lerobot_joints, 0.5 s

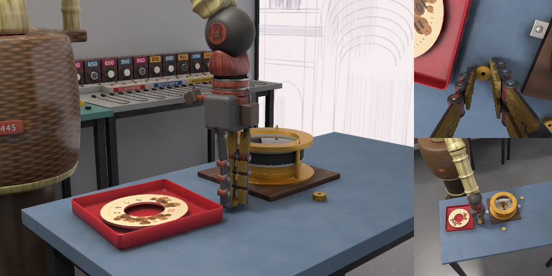R joints -31 45 35 69 0 30 0, 579 334 28, 1 0 -100, -52 86 0, 22. Torso joints 404. Camera 1341 -67 334, -88 41 -23, 43 91 -1
{"j1.pos": -31.3, "j2.pos": 44.5, "j3.pos": 35.4, "j4.pos": 69.1, "j5.pos": 0.1, "j6.pos": 30.2, "j7.pos": 0.1, "grip.pos": 17, "t1.pos": 404.0}

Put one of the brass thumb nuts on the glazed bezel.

{"j1.pos": -32.6, "j2.pos": 37.7, "j3.pos": 35.0, "j4.pos": 73.6, "j5.pos": 0.3, "j6.pos": 33.5, "j7.pos": -43.4, "grip.pos": 11, "t1.pos": 404.1}
